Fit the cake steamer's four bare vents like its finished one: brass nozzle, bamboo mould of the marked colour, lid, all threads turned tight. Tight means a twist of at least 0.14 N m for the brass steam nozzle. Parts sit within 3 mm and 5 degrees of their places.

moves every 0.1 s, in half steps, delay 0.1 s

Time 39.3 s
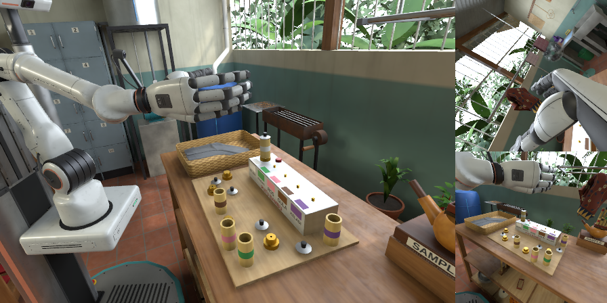C525 R497523410582488556557504418136t521485675i530648677m506649678r482650673l460647646e332507437

hold
B503496500
B509486500
B518473500
B525462500
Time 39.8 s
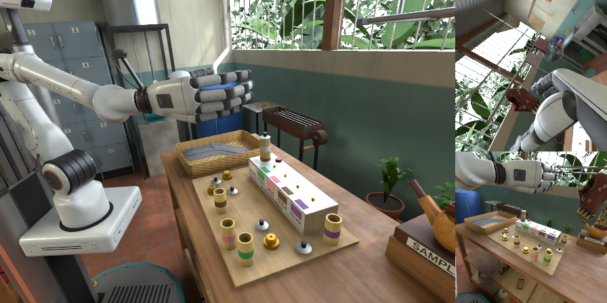C525 R499523407582488556557504418136t521484675i530648677m506649678r482650673l460647646e334507435

B529456500
B530455500
B529457500
B524464500
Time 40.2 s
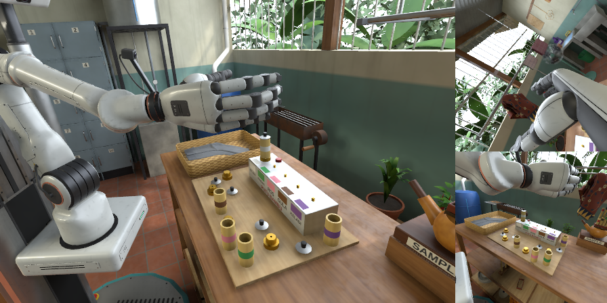C525 R512523387582488556557504418136t521484675i530648677m506649678r482650673l460647646e346507416

B516475500
B508488500
hold
hold
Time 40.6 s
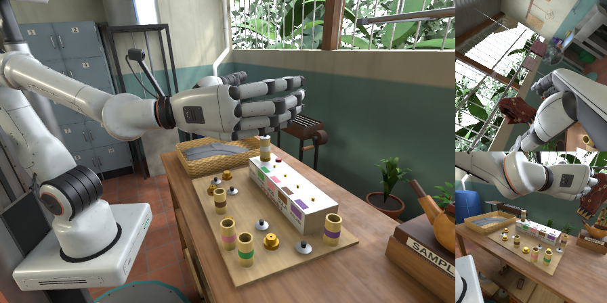C525 R518523377582488556557504418136t521484675i530649677m506649678r482650673l460647646e354507405

hold
hold
hold
Rr500499500
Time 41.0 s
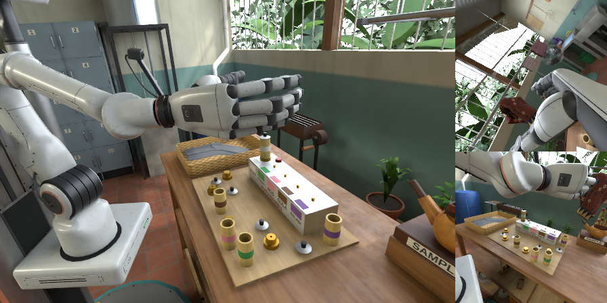C525 R517523378582488556557504418136t521484675i530649677m506649678r482650673l460647646e353507405

Ri501500500m501500500r500478502l501493503
Ri503500500m502500500r501439488l503462509
Rm503500500r503413448l509419487
Ri503501500r503434425l509417448
Rr502472438l505451435
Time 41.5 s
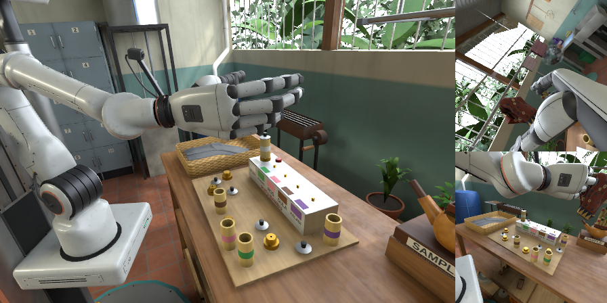C525 R517523378582488556557504418136t521484675i532648677m508649678r483585658l464603654e353507405

Rr501497471l501489457
Rl501503482
Rt500501501i500498501m500498500r501500497l501502493
R510494510488494500500t500507502i500493501m500493500
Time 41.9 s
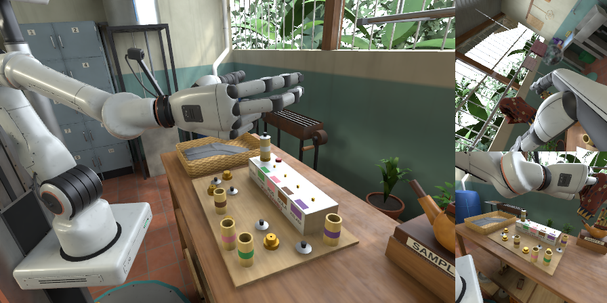C525 R517523378582488556557504418136t521484675i534648677m509649678r486557596l469554589e353507405

R526488526473488497500t500512501i500488501m500488500
R540488542458480494500t500515501i500489500m500488500
R548492556444474495500t500511500i500490500m500488500
R549500562436470493500t500510500i500490500m500488500
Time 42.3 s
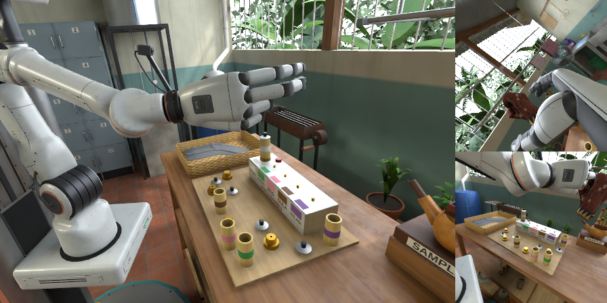C525 R522521384577498564564488424119t522497677i534636678m509638678r486557594l470555585e359505403

R545510564434466489500t500512500i500489500m500488500
R541522560434462489500t500512500i500490500m500488500
R534534556436460488500t500505500i500499500m501500500
R526548550439460489500t500505500i500498500m500496500r500501499l501500499
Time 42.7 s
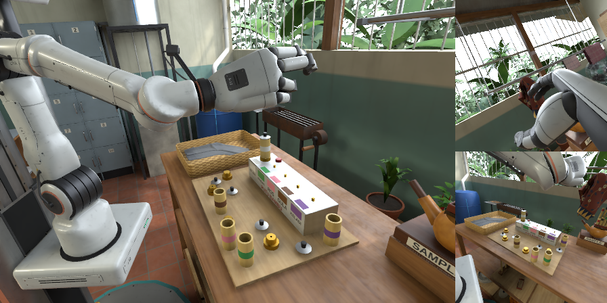C525 R532525399559529575577453457091t522511677i534623678m509623678r486557594l470555585e375501397

R519558542439458489500t500498500i500500499m500499500r499500500
R512570534440454488500t500503500i500497500m500495500
R507578524442452487500i500496500m500496500
R500584512445452488500t500510499i500495500m500495499r500500499l500500499
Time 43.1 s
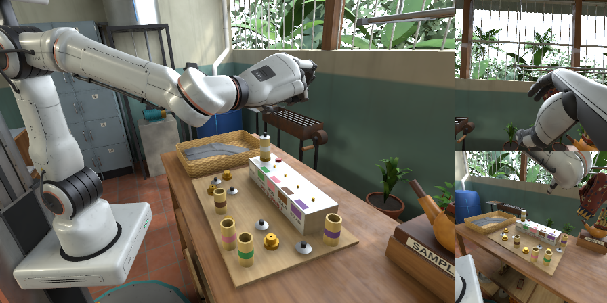C525 R535540408540560570578438510087t522513677i534621678m509620678r486557594l470556584e392500390

R494588501446448489500t500499500i500499500m500499500r500501500l500500501
R490596490447446491500t500499500i500499500l500500501
R485600478449444495500r500500501
R479602463450442496500
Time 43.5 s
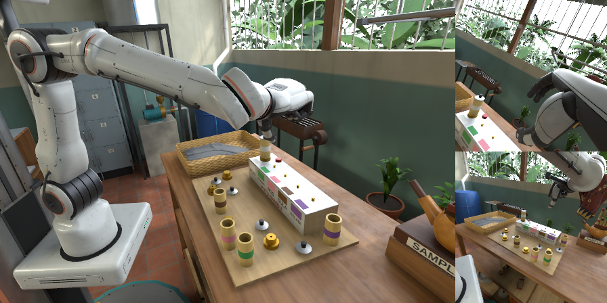C525 R533563407521585548555449566081t522516677i534618678m509617678r486557594l470556585e413504384

R477602451451440498500
R474600439454438501500
R476602429456438504500
R477600426462444506500
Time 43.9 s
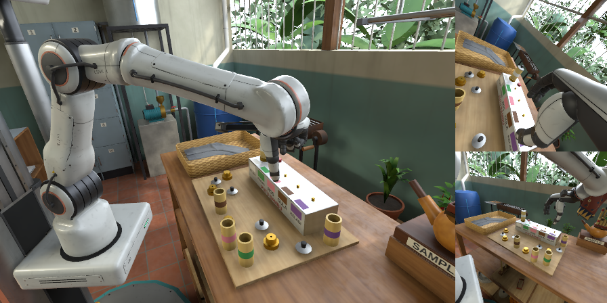C525 R528584397509597524521475594081t522516677i534617678m509618678r486557594l470556585e425509380

R478596432467452507500
R484580452476468507500
R491558475486484503500
R493532492
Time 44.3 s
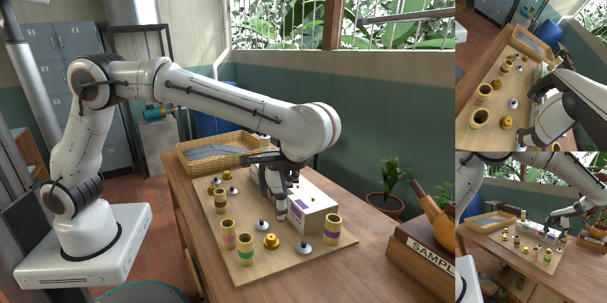C525 R524604382501600503487497599081t522516677i534617678m509618678r486557594l470555585e437517377

R496510498498498501500
hold
hold
hold
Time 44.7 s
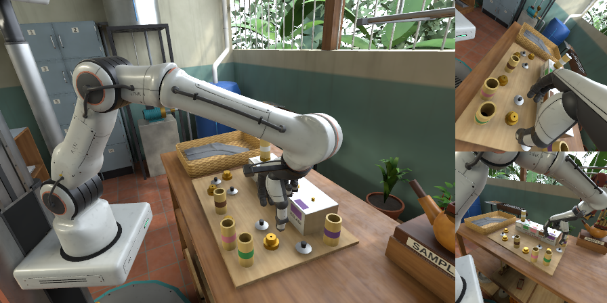C525 R524608381500600500484500599081t522516677i534617678m509618678r486557594l470555585e438518377

hold
hold
R496498500
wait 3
R498508501t500504500i500496500m500495500
R497518502t500505500i500495500
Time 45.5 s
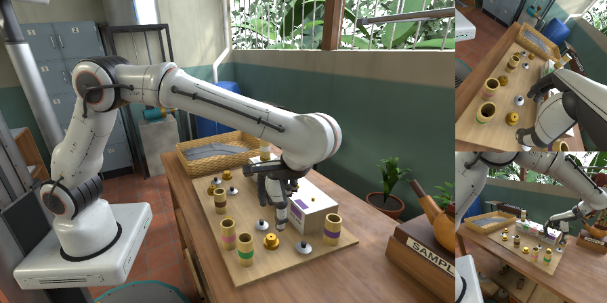C525 R523608381500600500485500599081t522516677i534617678m509618678r486557594l470555585e438518377

R496530505i500495500m500495500
R495540507t500504500i500495500m500495500
R494548510t500504500i500495500m500495500
R493550508i500495500m500495500
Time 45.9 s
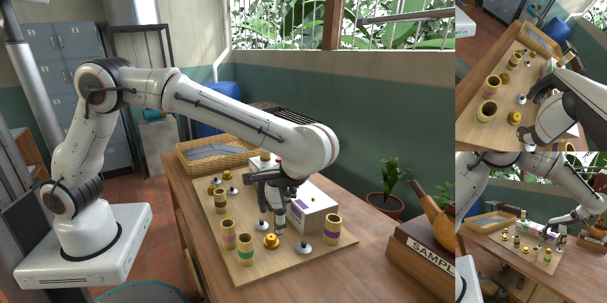C525 R523615382500600500485500599070t522520677i534612678m509612678r486557594l470555585e439518377

R496550505t499504500i500495500m500495500
R498546501t499504500i500495500m500495500
R498538501t500504500i500494500m500495500
R497530499t500505500i500494500m500495500
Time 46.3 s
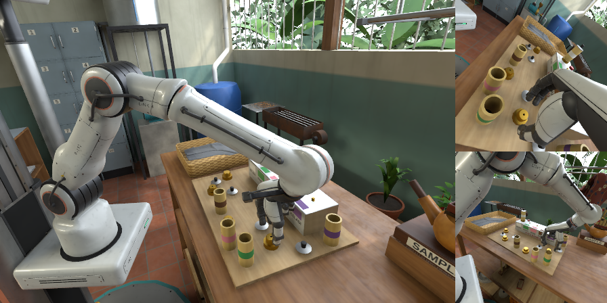C525 R522626383500600500485500599059t521525677i534605678m509605678r486557594l470555585e442521377

R497522499t500505500i500494500m500495500
R498516501t500505500i500494500m500495500
R498508501t500505500i500494500m500495500
Rt500505500i500494500m500495500
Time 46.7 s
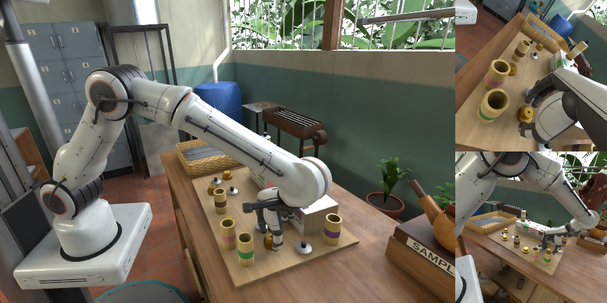C525 R522632383500600500485500599045t521531677i534597678m509598678r486557594l470555585e444522376

Rt500505500i500494500m500495500
Rt500505500i500494500m500495500
Rt500505500i500494500m500495500
Rt500506500i500494500m500495500
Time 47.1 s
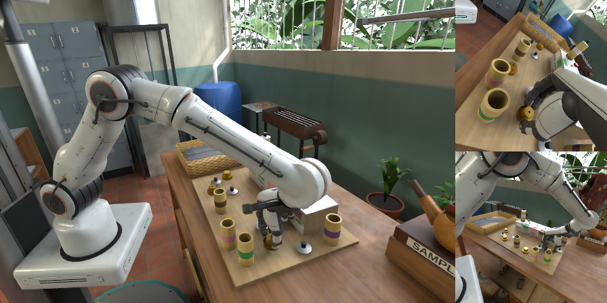C525 R522632383500600500485500599033t522536677i534590678m509592678r486557594l470555585e443522376

Rt500506500i500497500m500495500
Rt500506500i500500499m500495500
Rt500502499i500497499m500499499
Rt500507498i499494499m500497499r500500498l501500498
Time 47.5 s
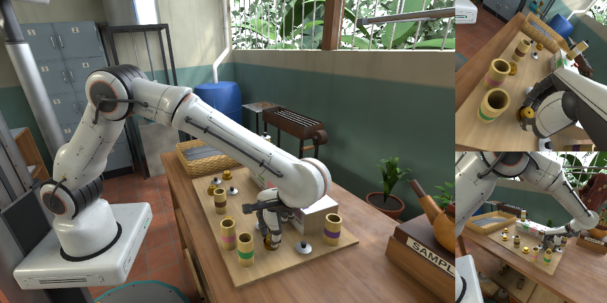C525 R522632383500600500485500599024t522541677i534587678m509587679r486557594l470555585e443522377

Rt501512496i499492498m500495497r500500496l501500496
Rr500500496
Rt501513497i499493498m500495498r500500496l501501496
Rr500500496l501501496
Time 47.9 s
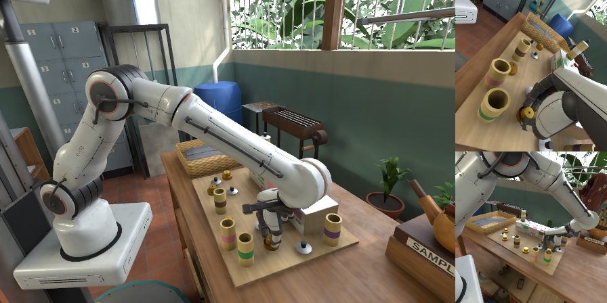C525 R522632383500600500485500599023t521542676i534585678m509587678r486557590l470556581e444522376

Rr500501496
Rt501513497m500494498r500501496l500501497
Rt502514497r500501496l500501497
R500484500i498493498r500501496l500501497
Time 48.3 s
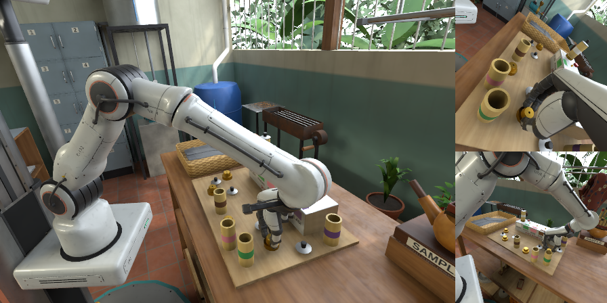C525 R522632383500600500485500599022t521542677i534585678m509587678r486557585l470557577e444522376

R501466502r500501496l500501497
R507442505500502500500t501515496i498492497m499493497l500501497
R518424511500504500500r499502498
R538414522500506500500t502516496i499491497l500501499
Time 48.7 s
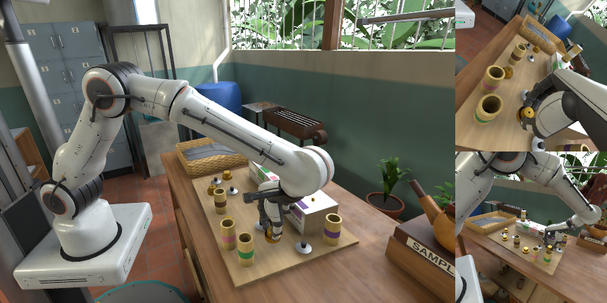C525 R524623384500600500486500599022t522542677i534585678m509587678r486558581l469559573e442521377

R556416535500508500500r499502499l500501499
R573428544500510500500r500502499
R580440549500510500500
R580452549500510500500
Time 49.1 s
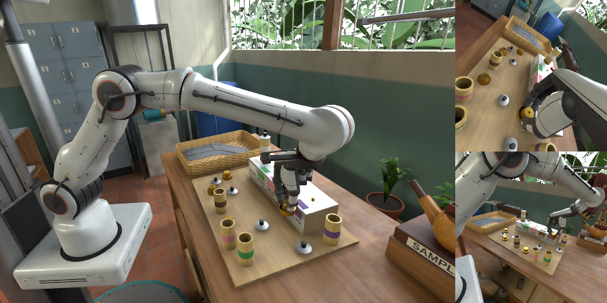C525 R537607392499600500492500600022t522542677i535585678m509587678r486561580l469560572e445523380

R578460548501510497500
R568478540501508497500
R558494534501506497500
R538514522
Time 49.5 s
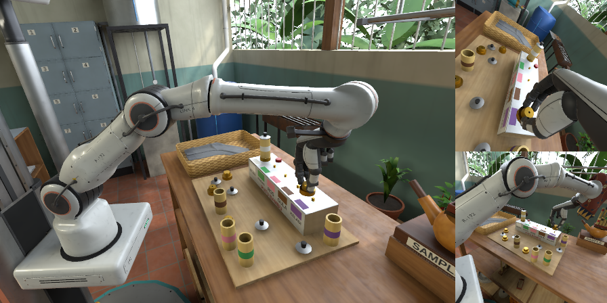C525 R553600401498600500498500600022t522542677i535585678m509587678r486561580l469560572e457534382

R520524512
R507516501
R502504499
hold
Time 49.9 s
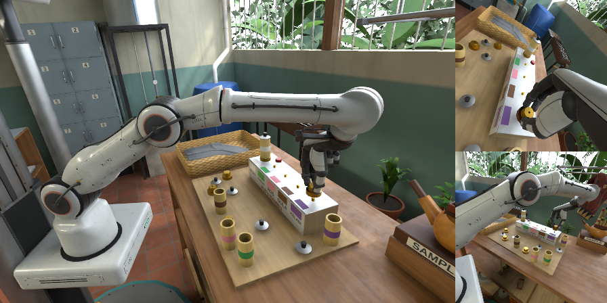C525 R558604404499600500499500600022t522542677i535585678m509587678r486561580l469560572e461541384

R497498499
R497500499
R497504499
R497510499
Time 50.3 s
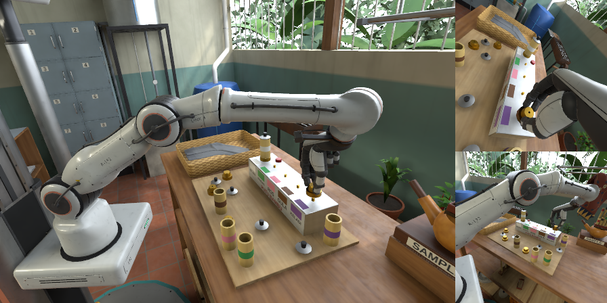C525 R558605404500600500499500600022t522542677i535585678m509587678r486561580l469560572e461541383

R498516501
R498520501
R498518501
R499512498499502498500
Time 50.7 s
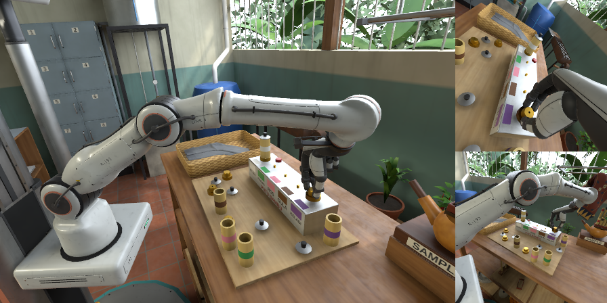C525 R558609404499600500499500600022t522542677i535585678m509587678r486561580l469560572e461541384

R497504499499514498500
R497498499502528499500
R499500498502544499500
R499500498500560500500
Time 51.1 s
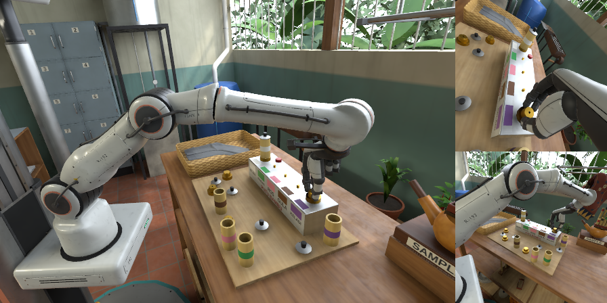C525 R558610404499600500514500599022t521543677i535584678m509587678r486561580l469560572e458536384

R497498499499572498500
R497498499499580498500
R499498498501578497500
R499498498500572496500
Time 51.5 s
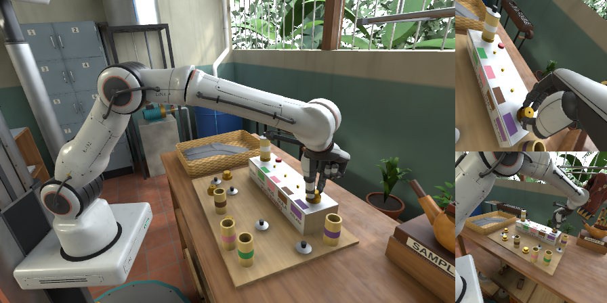C525 R558610404498600500563501577022t521543677i535584678m509587678r486561580l469560572e445521386

R497498499498564497500
R497498499498558497500
R499500498497554499500
R499500498497550499500
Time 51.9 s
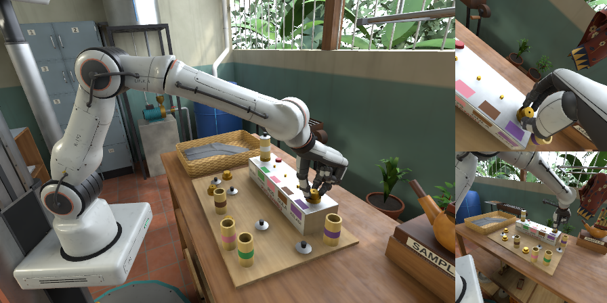C525 R558610404499600501592500540022t522543677i535584678m509587678r486561580l469560572e433513390

R499500498497544499500
R497498499499540498500
R499498498499540498500
R500500500497540499500
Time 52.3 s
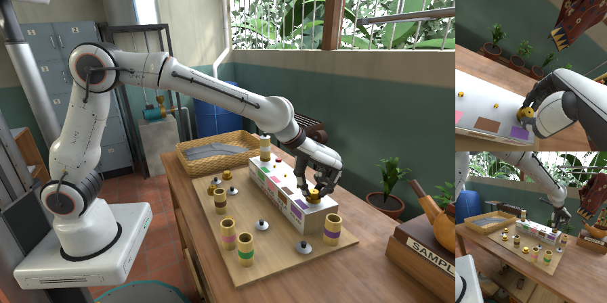C525 R558610404500600501600500507022t522543677i535584678m509587678r486561580l469560572e429510393

R499500498498542501500
R499498498498544501500
R499500498498548501500
R499500498497556499500
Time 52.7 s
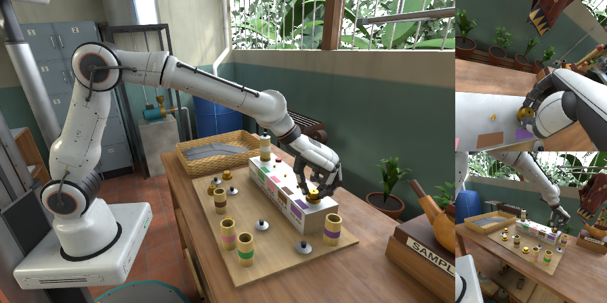C525 R559610404499600501597501475022t522543677i535584678m509587678r486561580l469560572e428510396

R499498498497562499500
R499500498498570501500
R499500498498582501500
R499498498498588501500
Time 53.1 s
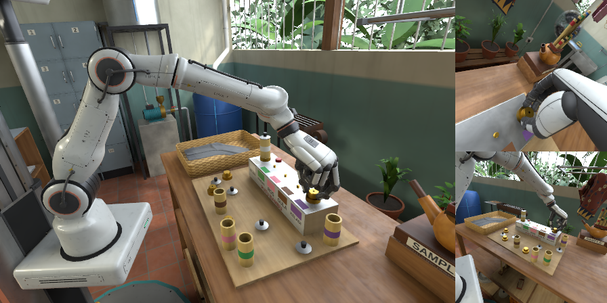C525 R559610404500600501573500431022t522542677i535584678m509586678r486561580l469560572e433513401

R499500498498586501500
R499500498499580503500
R498500497501576502500t503517495m500493497
R498500497501566502500
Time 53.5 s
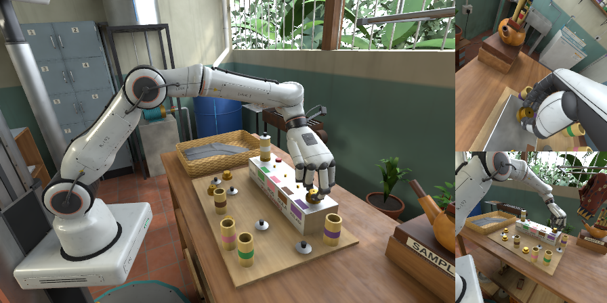C525 R559610404501600500517500402022t521542677i535584678m509586678r486561580l469560572e447525409

R499500498499548503500
R499500498502532503500
R497500499502516503500
R497500499501504502500
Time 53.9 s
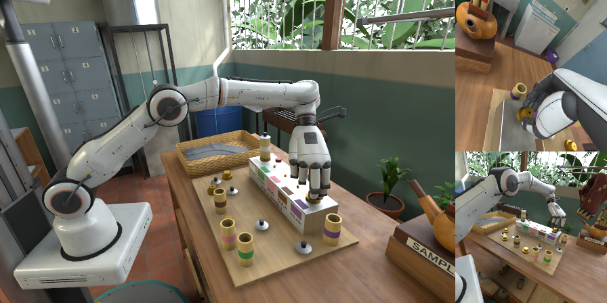C525 R559610403501600500485500401022t521542677i535584678m509587678r486561580l469560572e458538411

hold
hold
Rt503510498i498495499m500496499
Rt500502500i500499500m500499500
R499500498500502500500t500499500i500501500m500501500
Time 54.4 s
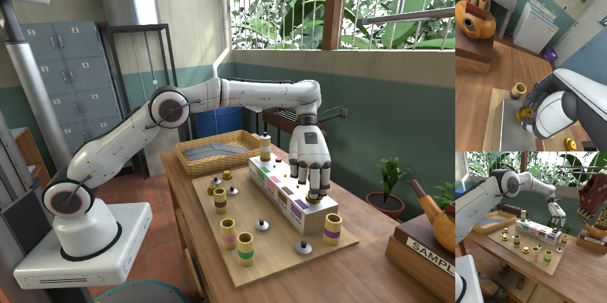C525 R559610404500600500484500401022t521542677i534584678m509587678r486561580l469560572e459540411

R499500498500500500500t500499500i500501500m500502500
R497500499500488500500t500498500i500502500m500502500
R497498499500472500500t500498500i500503500m500503500
R497498499500452500500t500493500i500510500m500508500r500498503l501498503
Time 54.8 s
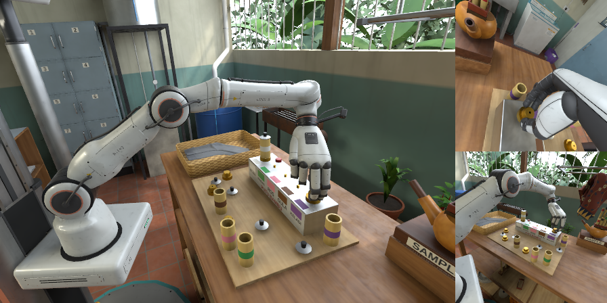C525 R559610403500600499487499401026t521540677i535586678m509588678r486561580l469560572e458539411

R497496499500436500500i499510500m500510500r500496505l500498505
R496496500502424499500t500497500r500497509l501497508
R497496502502420499500t500501499m500503500r500499505l500499505
R497494502502416499500m500499500r500500504l500500504
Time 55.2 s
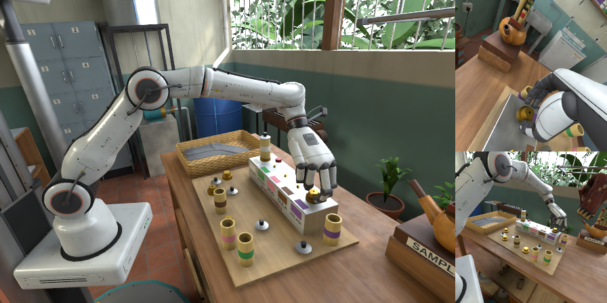C525 R559611404499600499532500405042t521534677i534596678m509598678r486557585l469557577e446524408

R497494499501414497500t500502500r500500503l501500502
R496496498501420497500l501500502
R496496498501428497500r500500503l501500502
R498496497503434498500r500500503l500500502
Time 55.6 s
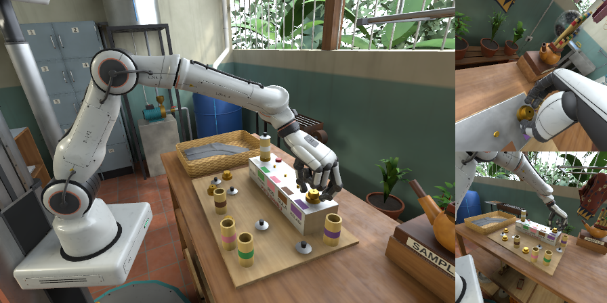C525 R558611404498600499582501443039t521536677i534597678m509597678r486557590l469557581e433513401

R498496497503442498500r500500503
R498496497502452496500l500499501
R498496497501456497500l501499501
R498496497502458499500
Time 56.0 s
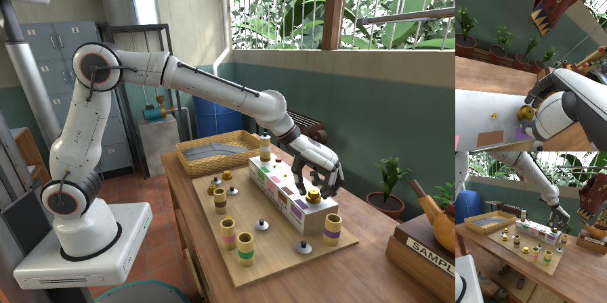C525 R558611404499600499599501485039t521536677i534597678m509597678r486557593l469556583e428510396

R499496498502458499500
R500498496502460499500
R498498497503460501500
R499498498503458501500
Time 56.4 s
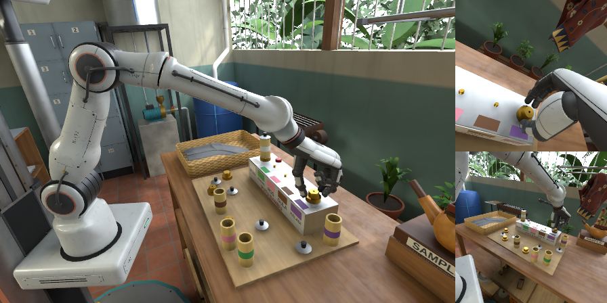C525 R558610404500600498599500516039t521536677i534597678m509597678r486557594l470556584e429510393

R499496498503452501500
R499498498503450501500
R499498498504444500500
R498498501504438500500
